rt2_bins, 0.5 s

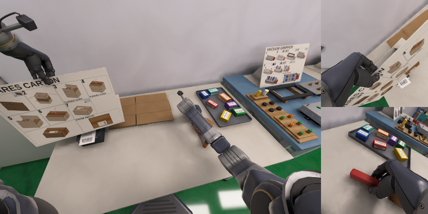R 606 -236 792, 26 8 -96, 32 -95 1, 19, tips 15 27 125, 21 60 125, 4 61 125, -13 60 123, -27 60 109. L 507 403 1152, -28 -3 -96, -95 -11 28, 0, tips 16 -40 124, 22 -53 126, 5 -51 124, -13 -48 121, -28 -50 109. Base. Head -3 47. Camera 114 -3 1404, 68 -4 -73, -5 -100 0

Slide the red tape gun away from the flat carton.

0 106 128 128 129 129 149 251 130 146 119 127 118 124 128 124 126 128 126 127 128 129 128 128 128 128 128 128 128 254 128 128 128 128 128 128 128 128 128 128 128 128 128 128 128 128 128 128 128 128
